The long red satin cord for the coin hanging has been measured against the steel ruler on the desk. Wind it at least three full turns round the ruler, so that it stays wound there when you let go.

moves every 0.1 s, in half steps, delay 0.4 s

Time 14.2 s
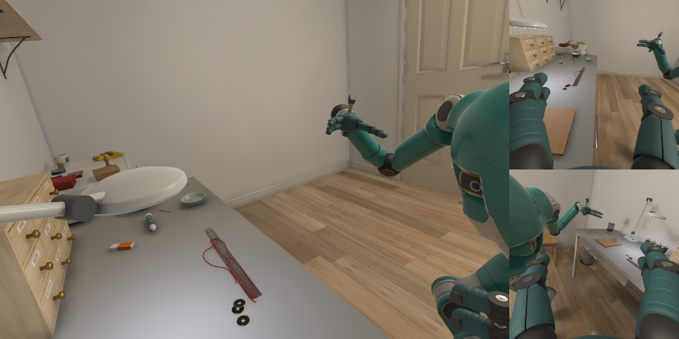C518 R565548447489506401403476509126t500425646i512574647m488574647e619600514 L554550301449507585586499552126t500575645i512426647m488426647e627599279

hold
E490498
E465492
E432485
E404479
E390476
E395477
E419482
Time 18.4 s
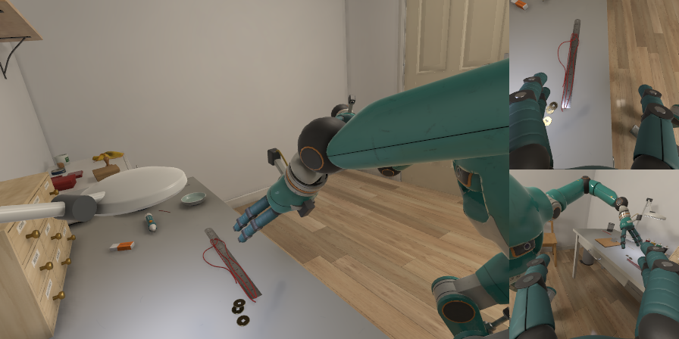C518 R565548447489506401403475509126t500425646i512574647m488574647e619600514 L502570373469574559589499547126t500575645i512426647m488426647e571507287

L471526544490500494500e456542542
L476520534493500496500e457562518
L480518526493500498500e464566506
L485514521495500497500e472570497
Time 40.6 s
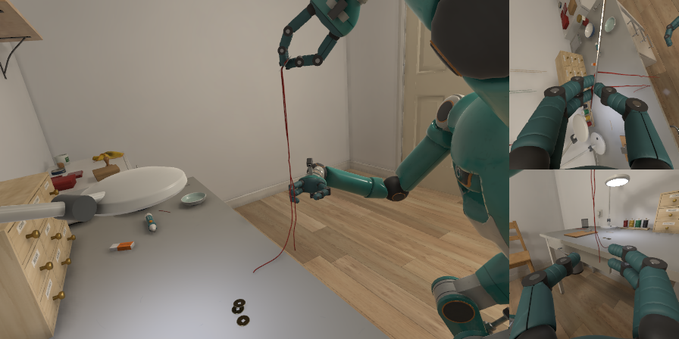C518 R525588432469493405405500531040t500471645i512528646m488528646e613615490 L518497395427561531565576503000t500507644i512496647m488495646e551498312

hold
hold
hold
hold
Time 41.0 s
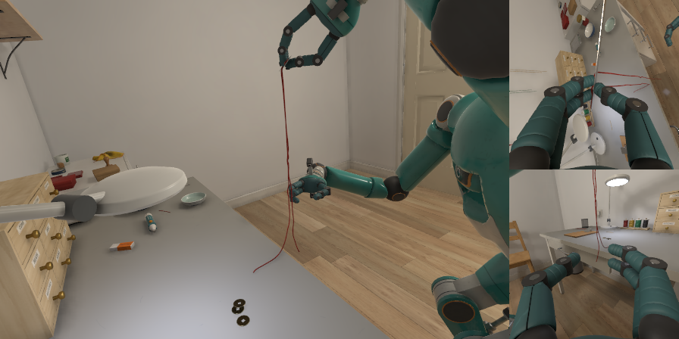C518 R525587432469493405405500531040t500471645i512528646m488528646e613615490 L518497395427561531565576503000t500507644i512496647m488495646e551498312

hold
hold
hold
hold
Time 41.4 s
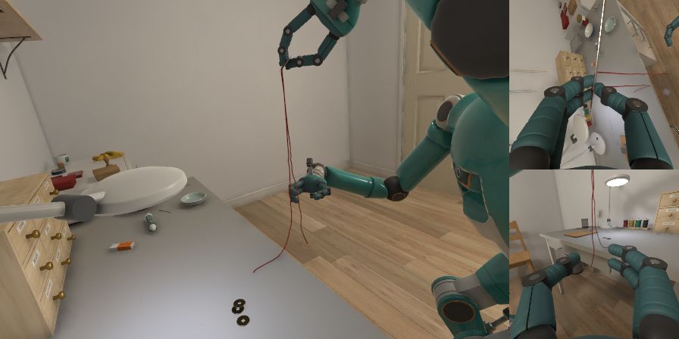C518 R525588432469493405405500531040t500471645i512528646m488528646e613615490 L518497395427561531565576503000t500507644i512496647m488495646e551498312

hold
hold
hold
hold
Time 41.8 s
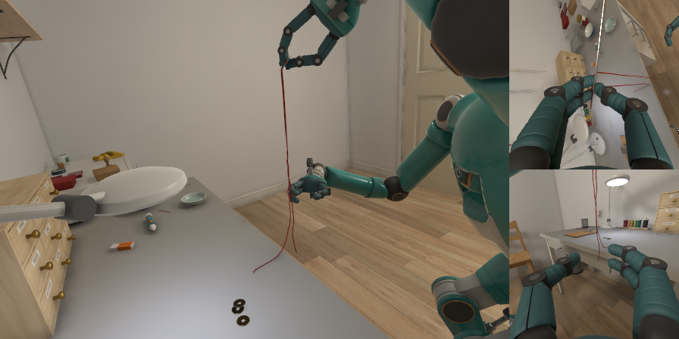C518 R525588432469493405405500531040t500471645i512528646m488528646e613615490 L518497395427561531565576503000t500507644i512496647m488495646e551498312

hold
hold
hold
hold
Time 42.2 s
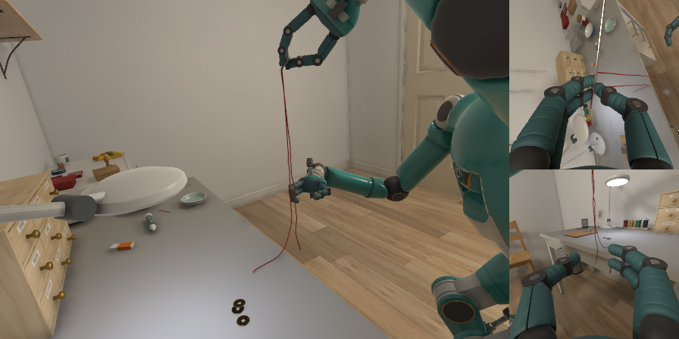C518 R525588432469493405405500531040t500471645i512528646m488528646e613615490 L518497395427561531565576503000t500507644i512496647m488495646e551498312

hold
hold
hold
hold
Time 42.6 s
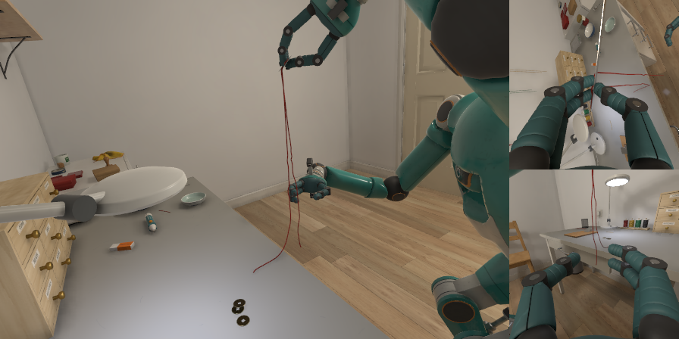C518 R525588432469493405405500531040t500471645i512528646m488528646e613615490 L518497395427561531565576503000t500507644i512496647m488495646e551498312

hold
hold
hold
hold
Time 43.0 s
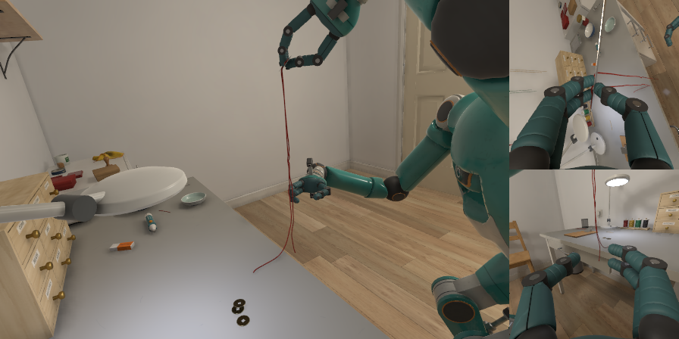C518 R525588432469493405405500531040t500471645i512528646m488528646e613615490 L518497395427561531565576503000t500507644i512496647m488495646e551498312

hold
hold
hold
hold
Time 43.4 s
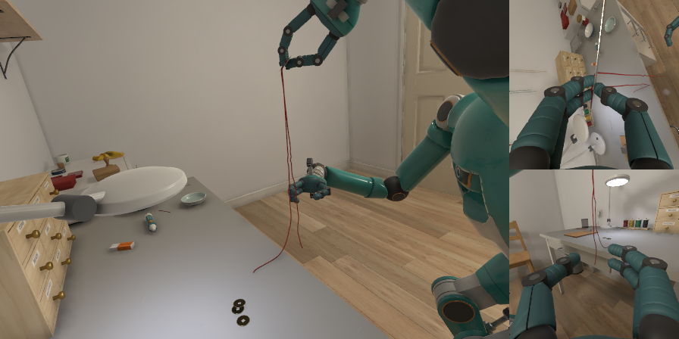C518 R525588432469493405405500531040t500471645i512528646m488528646e613615490 L518497395427561531565576503000t500507644i512496647m488495646e551498312

hold
hold
hold
hold
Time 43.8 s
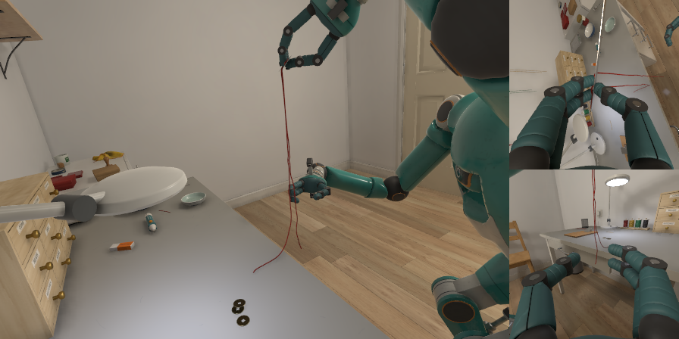C518 R525588432469493405405500531040t500471645i512528646m488528646e613615490 L518497395427561531565576503000t500507644i512496647m488495646e551498312

hold
hold
hold
hold
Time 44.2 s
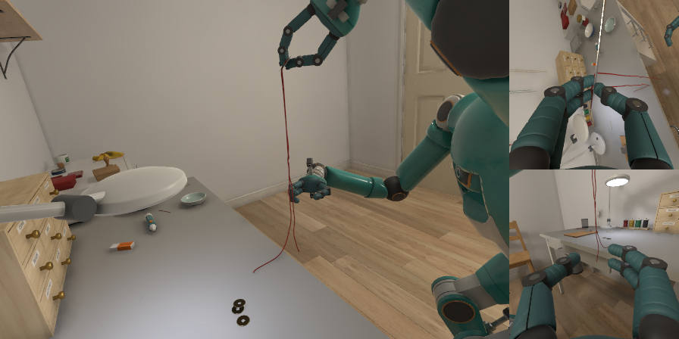C518 R525588432469493405405500531040t500471645i512528646m488528646e613615490 L518497395427561531565576503000t500507644i512496647m488495646e551498312

hold
hold
hold
hold
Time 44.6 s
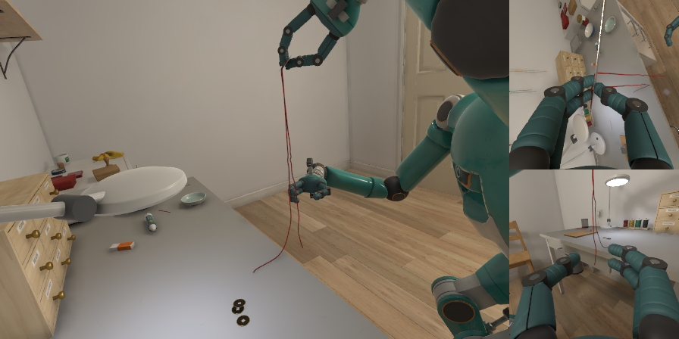C518 R525588432469493405405500531040t500471645i512528646m488528646e613615490 L518497395427561531565576503000t500506644i512496647m488495646e551498312

hold
hold
R499502498
R498504492
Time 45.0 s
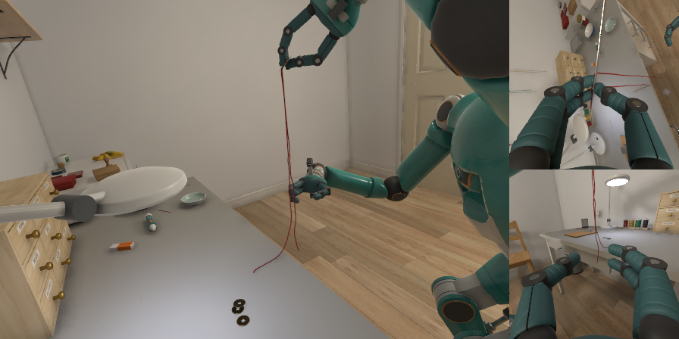C518 R525588432469493405405500531040t500471645i512528646m488528646e613615490 L518497395427561531565576503000t500506644i512496647m488495646e551498312

R496506487
R492508479
R490512474
R489514470
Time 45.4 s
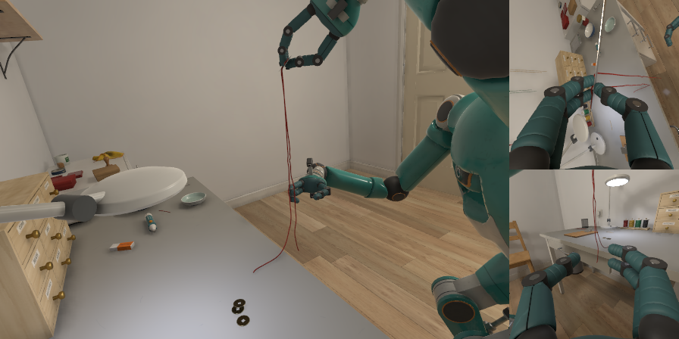C518 R525588432469493405405500531040t500471645i512528646m488528646e613615490 L518497395427561531565576503000t500506644i512496647m488495646e551498312

R489516468
R489516468
R489516468
R489516468
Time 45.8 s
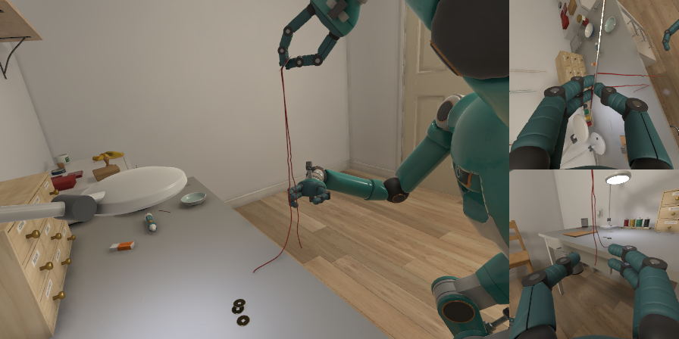C518 R524590428469493405405500531040t500471645i512528646m488528646e612616488 L518497395427561531565576503000t500506644i512496647m488495646e552498312

R490514472
R491512476
R493510483
R495506491
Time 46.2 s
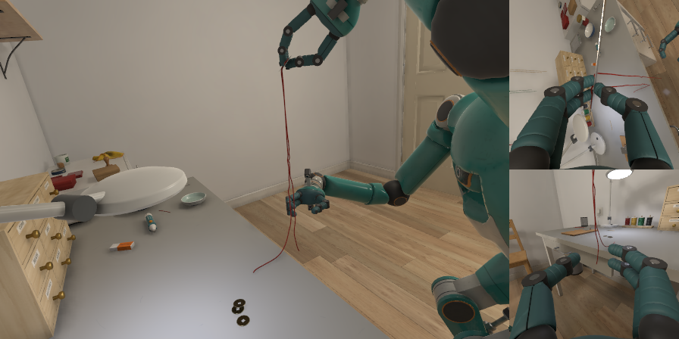C518 R521593420470493405405500530040t500471645i512528646m488528646e610616482 L518497395427561531565576503000t500506644i512496647m488495646e551498312

R498502494
hold
hold
hold
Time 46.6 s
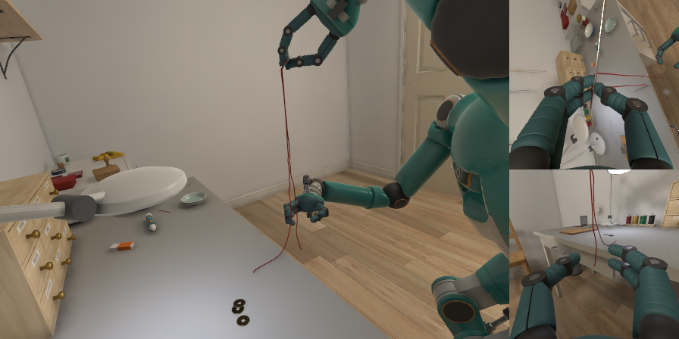C518 R519596415470493405405500531040t500471645i512528646m488528646e609617480 L518497395427561531565576503000t500506644i512496647m488495646e551498312

hold
hold
hold
hold
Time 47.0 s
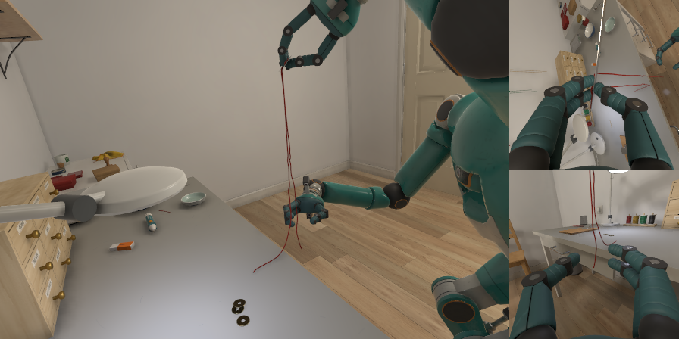C518 R519596414470493405405500531040t500471645i512528646m488528646e609617479 L518497395427561531565576503000t500506644i512496647m488495646e551498312

hold
hold
hold
hold
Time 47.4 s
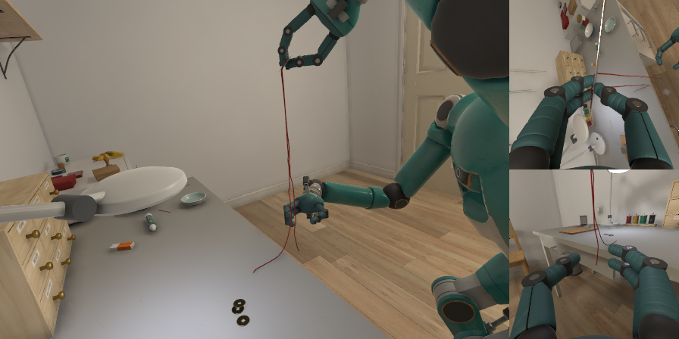C518 R519596415469494405405500531040t500471645i512528646m488528646e609617479 L518497395427561531565576503000t500506644i512496647m488495646e551498312

hold
hold
hold
hold
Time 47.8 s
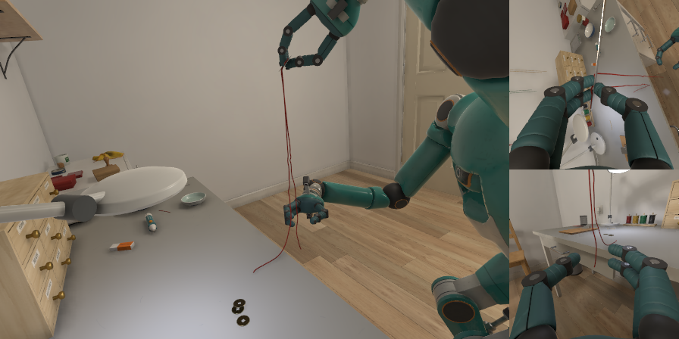C518 R519596415469494405405500531040t500471645i512528646m488528646e609617479 L518497395427561531565576503000t500506644i512496647m488495646e552498312

hold
hold
hold
R495500491
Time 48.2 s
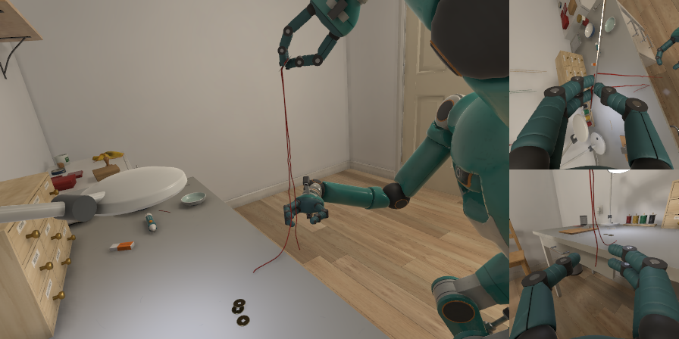C518 R519596415469494405405500531040t500471645i512528646m488528646e609617479 L518497395427561531565576503000t500506644i512496647m488495646e552498312

R490500480t500503500i500497500m500497500
R483498469t500507500i500493500m500493500
R479498462t500508498i500495499m500495499
R483498461t500502500i500498500m500498500
R486500466t500503501i500496501m500496501
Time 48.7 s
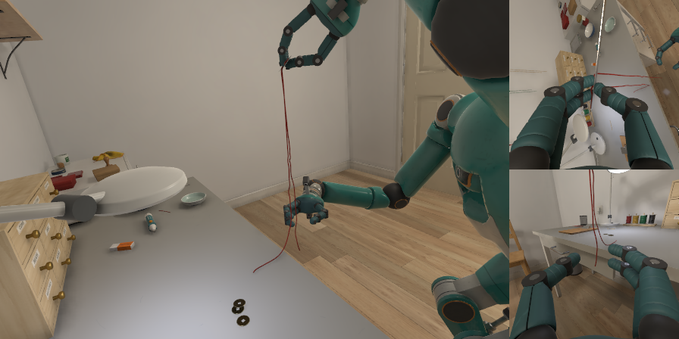C518 R519596413470493405405500531040t500471645i512528646m488528646e608617478 L518497395427561531565576503000t500506644i512496647m488495646e551498312

R490498472i500497501m500497501
R490498474t500503501i500496501m500496501
R495498481t500507497i500494498m500494498
R496500487t500518493i500486495m500486495
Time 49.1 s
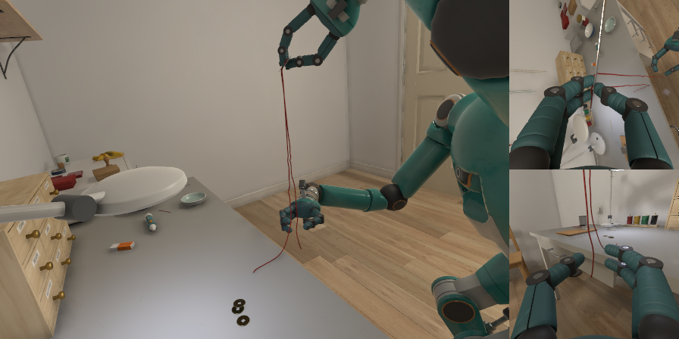C518 R515596405470493405405500530029t500477644i512523646m488523646e603615474 L518497395427561531565576503000t500506644i512496647m488495646e551498312

Rt500501500i500499500m500499500
Rt500495502
Rt500496504i500502503m500502503
Rt500501502i500497501m500497501
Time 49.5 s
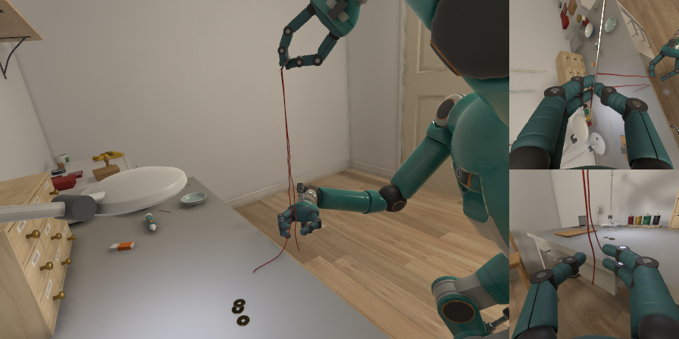C518 R513595401470493405405500530021t500481645i512519647m488519647e602615471 L518497395427561531565576503000t500506644i512496647m488495646e551498312

hold
Rt500505500i500494500m500494500
Rt500506500i500495500m500495500
Rt500506500i500495500m500495500
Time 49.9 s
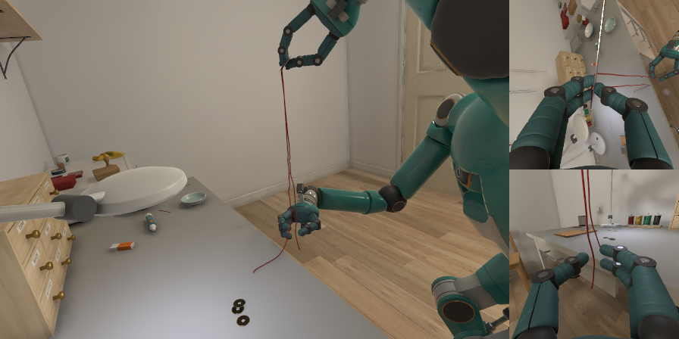C518 R513595400470494405405500530016t500483645i512516646m488516646e602615471 L518497395427561531565576503000t500506644i512496647m488495646e551498312

Rt500505500i500494500m500494500
Rt500504499i500497499m500497499
Rt500514493i500489495m500489495
Rt500524486i500481490m500481490
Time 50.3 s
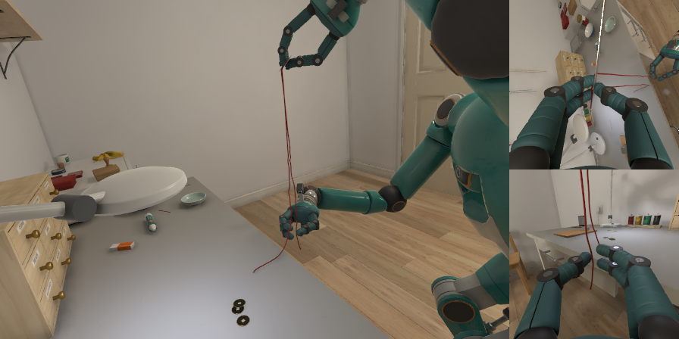C518 R513595400470494405405500531005t500489646i512510647m488510647e602615471 L518497395427561531565576503000t500506644i512496647m488495646e551498312

Rt500528481i500477487m500477487
hold
hold
Rt500521485i500483490
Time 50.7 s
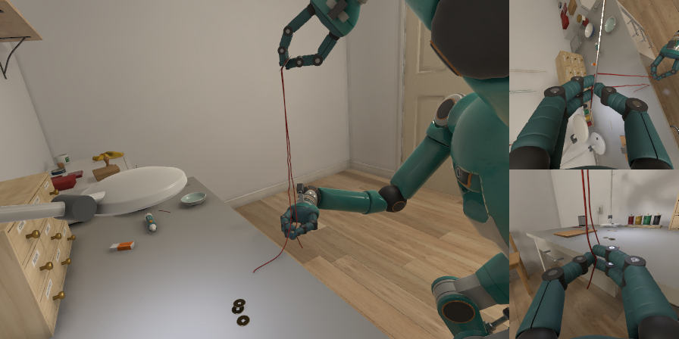C518 R513595400470494405405500531000t500497644i512503645m488504645e602615471 L518497395427561531565576503000t500506644i512496647m488495646e551498312

hold
hold
hold
hold
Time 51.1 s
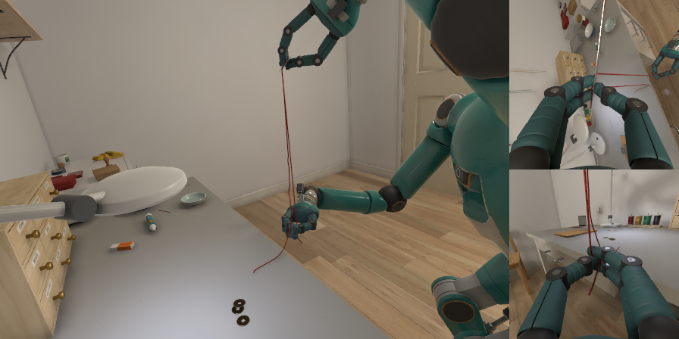C518 R513595400470494405405500531000t500502641i512498643m488501644e602615471 L518497395427561531565576503000t500506644i512496647m488495646e551498312

hold
hold
hold
hold
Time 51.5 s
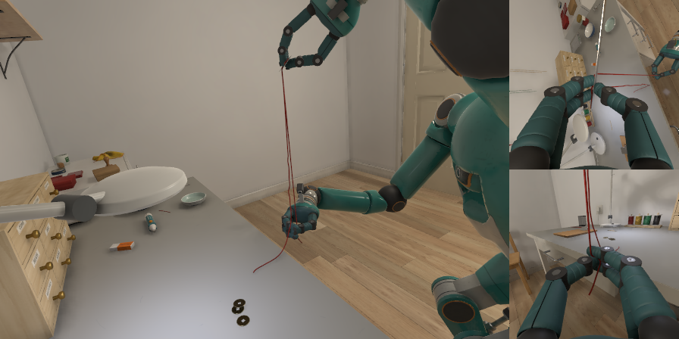C518 R513595400470494405405500531000t500502641i512498643m488501644e602615471 L518497395427561531565576503000t500506644i512496647m488495646e551498312

hold
hold
hold
hold
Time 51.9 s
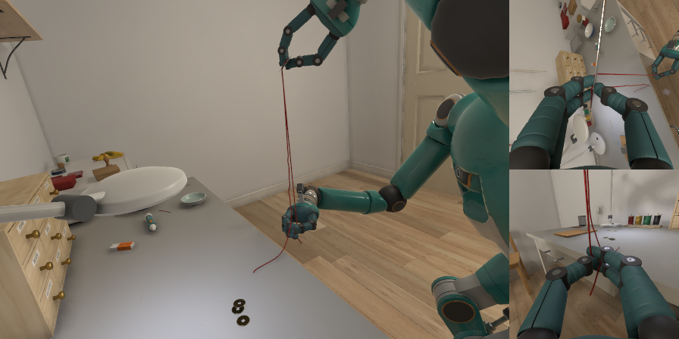C518 R513595400470494405405500531000t500502641i512498643m488500644e602615471 L518497395427561531565576503000t500506644i512496647m488495646e551498312

hold
hold
hold
hold
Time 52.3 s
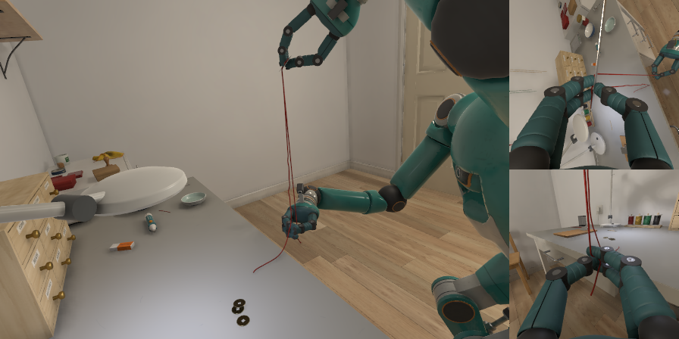C518 R513595400470494405405500531000t500502641i512498643m488500644e602615471 L518497395427561531565576503000t500506644i512496647m488495646e551498312

hold
hold
hold
hold
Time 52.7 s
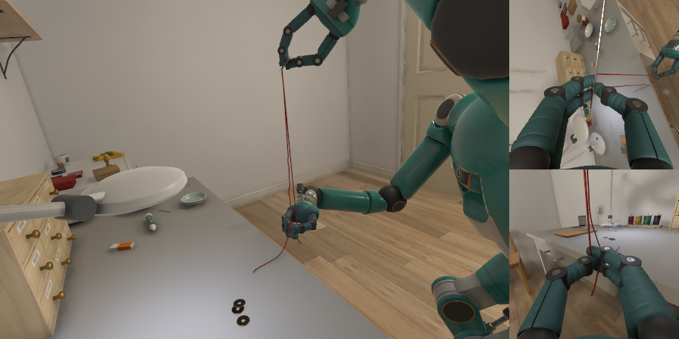C518 R513595400470494405405500531000t500502641i512498643m488500644e602615471 L518497395427561531565576503000t500506644i512496647m488495646e551498312

hold
hold
hold
hold
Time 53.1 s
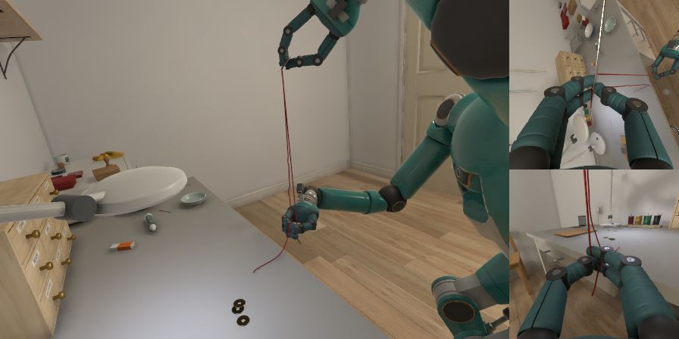C518 R513595400470494405405500531000t500502641i512498643m488500644e602615471 L518497395427561531565576503000t500506644i512496647m488495646e551498312

hold
hold
hold
hold
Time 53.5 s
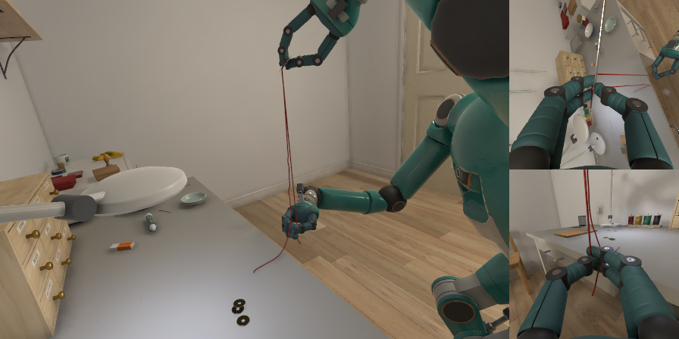C518 R513595400470494405405500531000t500502641i512498643m488500644e602615471 L518497395427561531565576503000t500506644i512496647m488495646e551498312

hold
hold
hold
hold
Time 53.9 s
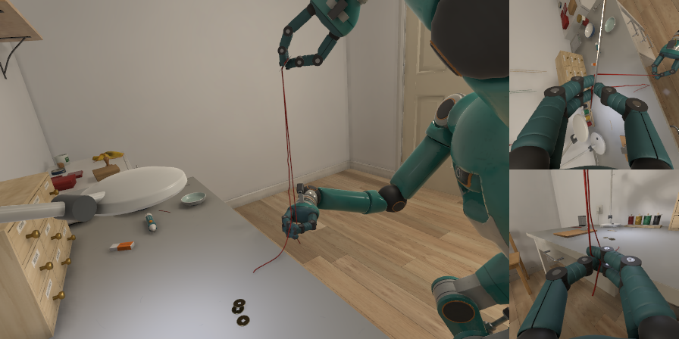C518 R513595400470494405405500531000t500502641i512498643m488500644e602615471 L518497395427561531565576503000t500506644i512496647m488495646e551498312

hold
hold
hold
hold
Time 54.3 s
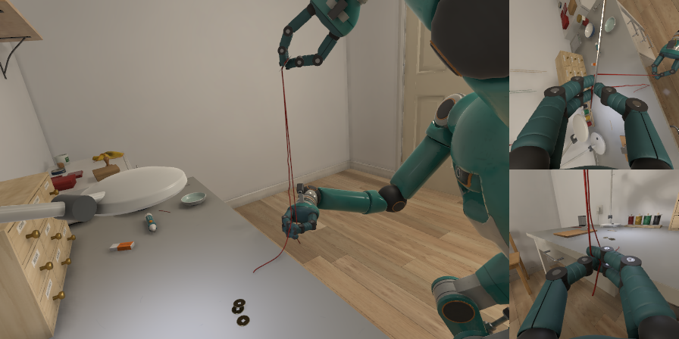C518 R513595400470494405405500531000t500502641i512498643m488500644e602615471 L518497395427561531565576503000t500506644i512496647m488495646e551498312

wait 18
Rt500517488i500487493m500484491
Rt500503496i500500498m500497497
Rt500486503i500514503m500511502
Rt500480504i500519504m500516503
Ri500518504
Ri500514503
